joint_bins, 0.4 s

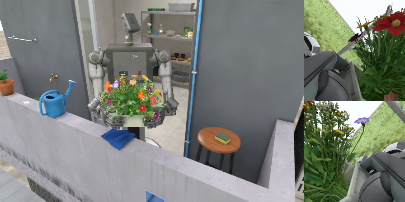R joints 16 -1 117 44 -57 55, 642 -38 1055, 21 97 -10, 98 -21 0, 90, tips 19 -5 148, 24 107 151, 5 98 150, -15 100 145, -33 106 130. L joints 16 7 116 51 -53 58, 644 82 1052, 20 -98 -7, -98 -20 2, 85, tips 19 7 148, 25 -96 149, 5 -95 149, -15 -95 145, -33 -102 130. Torso joints 748. Camera 1701 44 1665, -90 7 -44, 8 100 0

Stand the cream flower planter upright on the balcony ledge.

128 128 128 128 128 128 205 130 101 127 127 134 127 128 136 129 128 132 128 128 134 127 128 128 128 128 128 128 157 128 128 128 128 128 128 128 128 128 128 128 128 128 128 128 128
